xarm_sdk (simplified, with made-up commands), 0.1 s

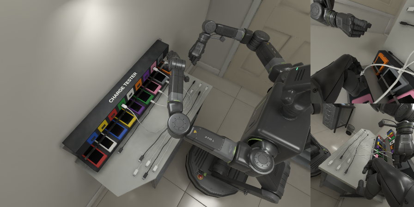R 499 -247 134, -1 2 -100, 1 100 2, 10, tips 18 29 106, 18 65 108, 6 43 74, -10 41 66, -21 39 60. L 630 -100 186, 66 0 -75, 2 100 2, 4, tips 17 -33 106, 18 -60 108, 7 -45 63, -10 -43 55, -22 -42 50. Base. Camera 268 551 1049, 27 -39 -88, -83 -56 -1
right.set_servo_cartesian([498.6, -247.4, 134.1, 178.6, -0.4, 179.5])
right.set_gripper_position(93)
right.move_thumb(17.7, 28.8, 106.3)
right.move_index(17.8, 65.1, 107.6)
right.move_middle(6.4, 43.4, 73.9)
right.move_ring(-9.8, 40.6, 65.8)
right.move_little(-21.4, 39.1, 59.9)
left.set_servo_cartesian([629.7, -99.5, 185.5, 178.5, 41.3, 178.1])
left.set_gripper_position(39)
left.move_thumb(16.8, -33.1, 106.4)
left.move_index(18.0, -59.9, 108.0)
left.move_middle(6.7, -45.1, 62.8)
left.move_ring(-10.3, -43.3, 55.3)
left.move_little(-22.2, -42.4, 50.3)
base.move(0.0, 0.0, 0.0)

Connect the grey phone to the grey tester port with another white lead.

right.set_servo_cartesian([493.9, -258.9, 137.7, 180.1, 0.0, 180.0])
right.set_gripper_position(95)
right.move_thumb(17.7, 28.1, 106.0)
right.move_index(17.8, 65.0, 107.6)
right.move_middle(6.2, 43.9, 73.3)
right.move_ring(-9.9, 40.6, 65.4)
right.move_little(-20.9, 39.3, 59.1)
left.set_servo_cartesian([642.0, -99.6, 184.2, 178.5, 41.4, 178.2])
left.set_gripper_position(0)
left.move_thumb(17.8, -43.1, 101.4)
left.move_index(20.1, -49.9, 102.0)
left.move_middle(6.8, -45.2, 62.8)
left.move_ring(-10.6, -42.8, 55.7)
left.move_little(-21.8, -42.4, 50.2)
base.move(0.2, 0.0, 0.0)
